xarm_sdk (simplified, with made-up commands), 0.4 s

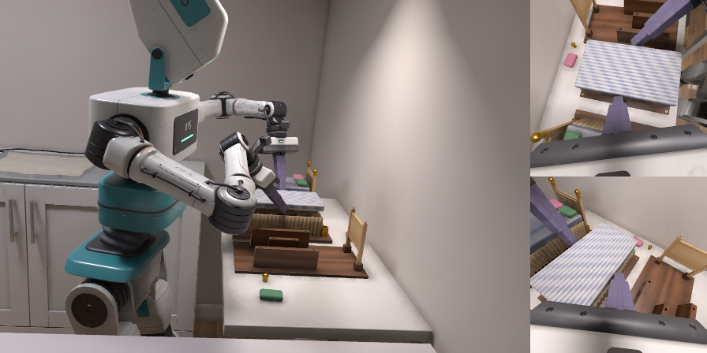R 414 107 1015, 52 45 -72, 66 -75 1, 0. L 391 265 1021, 22 -33 -92, -83 -55 0, 0. Base. Camera 518 -1214 1473, -12 96 -27, 98 15 10
right.set_servo_cartesian([414.1, 106.9, 1015.0, 179.6, -43.6, 41.4])
right.set_gripper_position(0)
left.set_servo_cartesian([391.1, 265.2, 1021.2, -179.8, -23.3, -56.6])
left.set_gripper_position(0)
base.move(0.0, 0.0, 0.0)

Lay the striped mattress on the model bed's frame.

right.set_servo_cartesian([412.6, 110.0, 1013.5, 180.1, -44.0, 41.5])
left.set_servo_cartesian([390.9, 262.8, 1019.2, -179.9, -23.7, -56.6])
left.set_gripper_position(2)
base.move(-0.1, 0.1, 0.0)
